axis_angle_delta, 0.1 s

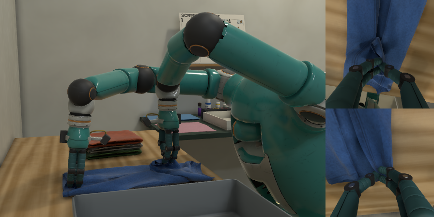R 654 -7 32, 11 3 -99, 5 100 3, 0, tips 0 -9 146, 12 5 147, -12 4 148. L 375 -71 54, 0 1 -100, 14 -99 -1, 0, tips 0 8 146, 12 -4 148, -12 -4 147. Base. Camera 711 933 357, -30 -94 -14, -95 30 0

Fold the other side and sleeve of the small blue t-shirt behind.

right position: 0.0 -0.3 -0.2; rotation: 0.90 0.14 0.41 1.2; thumb: 0.0 1.0 -0.4; index: 0.0 -0.5 -0.2; middle: 0.0 -0.9 -0.4
left position: 0.0 -0.4 -0.6; rotation: 1.00 -0.03 -0.06 0.9; thumb: 0.0 -1.8 -0.9; index: 0.0 1.5 -0.7; middle: 0.0 1.4 -0.7
base: 0.0 0.0 0.0
